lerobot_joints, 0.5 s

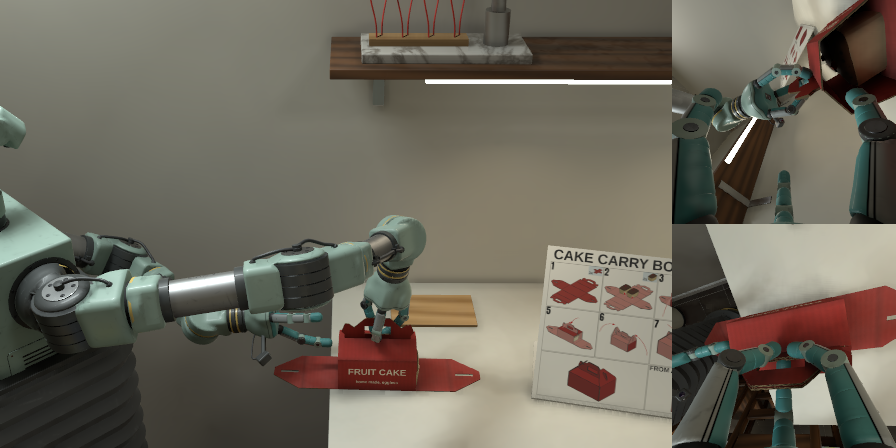R joints 101 43 -116 59 -89 91 -106, 601 -369 102, -1 19 -98, 0 -98 -19, 10, tips 0 -13 147, 11 7 147, -11 6 146. L joints 57 -3 -93 88 -30 -54 110, 524 -280 144, 68 -72 12, 13 -4 -99, 142, tips 0 82 146, 71 -41 146, -72 -41 146. Torso joints 377. Base. Camera -426 -1299 1102, 61 63 -48, 71 -70 0
{"right_j1.pos": 101.1, "right_j2.pos": 42.7, "right_j3.pos": -116.2, "right_j4.pos": 59.2, "right_j5.pos": -89.5, "right_j6.pos": 91.2, "right_j7.pos": -106.3, "right_grip.pos": 7, "right_thumb_x.pos": 0.0, "right_thumb_y.pos": -12.9, "right_thumb_z.pos": 146.9, "right_index_x.pos": 10.8, "right_index_y.pos": 6.6, "right_index_z.pos": 146.5, "right_middle_x.pos": -11.3, "right_middle_y.pos": 6.2, "right_middle_z.pos": 146.1, "left_j1.pos": 56.9, "left_j2.pos": -2.7, "left_j3.pos": -92.6, "left_j4.pos": 88.2, "left_j5.pos": -30.2, "left_j6.pos": -54.3, "left_j7.pos": 109.5, "left_grip.pos": 100, "left_thumb_x.pos": 0.0, "left_thumb_y.pos": 82.0, "left_thumb_z.pos": 146.4, "left_index_x.pos": 71.0, "left_index_y.pos": -41.2, "left_index_z.pos": 146.3, "left_middle_x.pos": -71.5, "left_middle_y.pos": -41.2, "left_middle_z.pos": 146.4, "t1.pos": 377.3, "forward.pos": 0.0, "left.pos": 0.0, "turn_left.pos": 0.0}

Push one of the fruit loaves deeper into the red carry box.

{"right_j1.pos": 101.1, "right_j2.pos": 42.7, "right_j3.pos": -116.2, "right_j4.pos": 59.1, "right_j5.pos": -89.4, "right_j6.pos": 91.3, "right_j7.pos": -106.2, "right_grip.pos": 0, "right_thumb_x.pos": 0.0, "right_thumb_y.pos": -12.8, "right_thumb_z.pos": 146.9, "right_index_x.pos": 6.2, "right_index_y.pos": 11.6, "right_index_z.pos": 146.5, "right_middle_x.pos": -5.9, "right_middle_y.pos": 1.4, "right_middle_z.pos": 142.7, "left_j1.pos": 56.5, "left_j2.pos": -10.0, "left_j3.pos": -91.2, "left_j4.pos": 73.8, "left_j5.pos": -37.8, "left_j6.pos": -51.0, "left_j7.pos": 114.6, "left_grip.pos": 100, "left_thumb_x.pos": 0.0, "left_thumb_y.pos": 82.4, "left_thumb_z.pos": 146.1, "left_index_x.pos": 71.2, "left_index_y.pos": -41.4, "left_index_z.pos": 146.2, "left_middle_x.pos": -70.5, "left_middle_y.pos": -40.9, "left_middle_z.pos": 146.0, "t1.pos": 377.3, "forward.pos": 0.0, "left.pos": -0.1, "turn_left.pos": 0.0}
